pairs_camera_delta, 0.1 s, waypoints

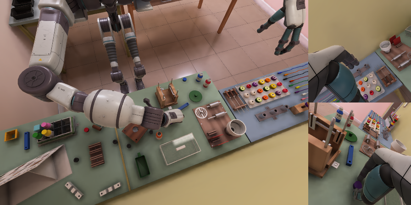R 96 107 774, 0 42 91, 96 -26 12, 11, tips 22 36 153, 23 80 156, 9 54 93. L 524 -283 622, 0 42 91, -27 -87 41, 119, tips 22 14 152, 30 -130 154, 6 -130 154. Base. Camera 767, 0 -42 -91

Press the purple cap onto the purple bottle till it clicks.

R: position x=-2 y=+0 z=+1 rotation rx=+0.4 ry=+0.0 rz=+0.0 grip=-4 thumb thumb_x=-1 thumb_y=+0 thumb_z=+0 index index_x=+1 index_y=-6 index_z=+0 middle middle_x=+0 middle_y=+0 middle_z=+0 | L: position x=+0 y=+0 z=+0 | base forward=+0 left=+0 turn_left=+0.0
